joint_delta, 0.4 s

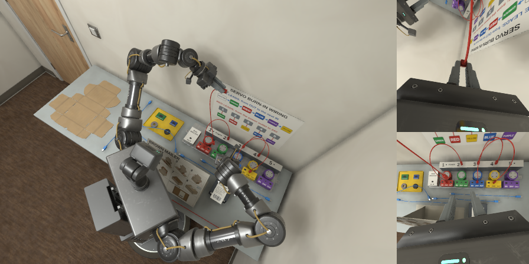R joints 119 22 -87 125 -69 -1 155, 475 -25 384, 41 40 -82, 71 -71 0, 34. L joints 136 46 -80 98 -71 23 -62, 536 202 650, 57 -58 -58, 71 70 0, 14. Torso joints 760. Base. Camera 96 -287 1404, 27 39 -88, 88 -47 6

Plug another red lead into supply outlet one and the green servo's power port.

R500501501500500501499500 L669353332206487670391486 T499 B500500500
